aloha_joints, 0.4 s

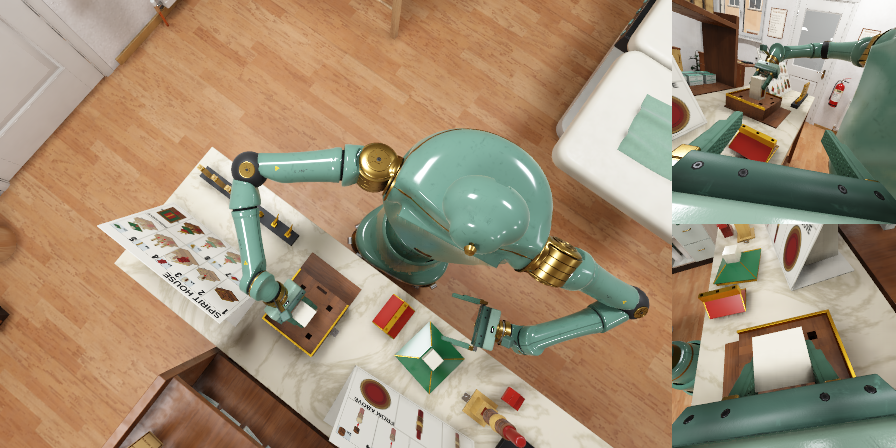R joints 105 65 -112 102 -62 55 -82, 490 -224 968, 11 70 -71, 99 -15 0, 54. L joints -21 65 0 141 146 -39 104, 296 135 1019, 21 -98 -7, -98 -21 0, 110. Torso joints 309. Base. Camera 380 -185 2166, -14 -8 -99, -48 88 0
[-0.367, 1.130, -0.003, 2.460, 2.551, -0.677, 1.819, 1.00, 1.830, 1.132, -1.953, 1.785, -1.090, 0.954, -1.424, 0.49, 0.309, 0.000, 0.000, 0.000]

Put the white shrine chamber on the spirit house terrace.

[-0.367, 1.130, -0.002, 2.460, 2.552, -0.678, 1.818, 1.00, 1.804, 1.126, -1.953, 1.777, -1.086, 0.934, -1.436, 0.39, 0.309, 0.000, 0.000, 0.000]
